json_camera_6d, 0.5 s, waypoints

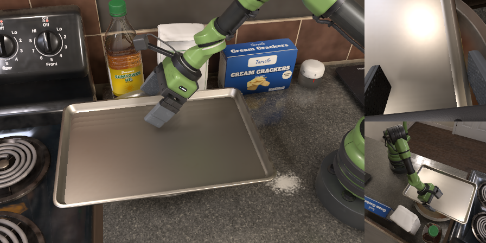R -62 -38 771, -64 64 42, -16 -65 74, 94. Camera 621, 0 -73 -68
{"arm": {"position": [-0.062, -0.038, 0.771], "rotation": [-0.749, -0.408, -0.522, -0.161, -0.653, 0.740], "gripper": 0.094}}

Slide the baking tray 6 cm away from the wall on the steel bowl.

{"arm": {"position": [-0.059, -0.030, 0.763], "rotation": [-0.749, -0.408, -0.522, -0.162, -0.651, 0.741], "gripper": 0.094}}
